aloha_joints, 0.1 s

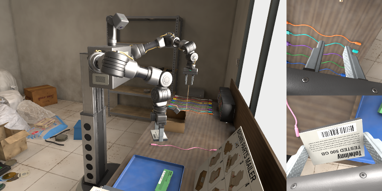R joints 103 54 -118 103 -72 3 -65, 491 -419 143, 1 0 -100, 38 -92 1, 100. L joints 117 25 -125 83 -70 27 -123, 597 269 271, 0 0 -100, -100 -2 0, 35. Torso joints 835. Base. Camera 637 -1297 611, -25 93 -29, 96 27 3
[2.039, 0.432, -2.175, 1.453, -1.229, 0.468, -2.146, 0.32, 1.794, 0.951, -2.051, 1.794, -1.251, 0.052, -1.139, 0.91, 0.835, 0.000, 0.000, 0.000]

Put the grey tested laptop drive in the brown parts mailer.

[2.040, 0.432, -2.175, 1.453, -1.230, 0.469, -2.146, 0.32, 1.791, 0.852, -2.048, 1.842, -1.228, 0.062, -1.318, 0.86, 0.834, 0.000, 0.000, 0.000]
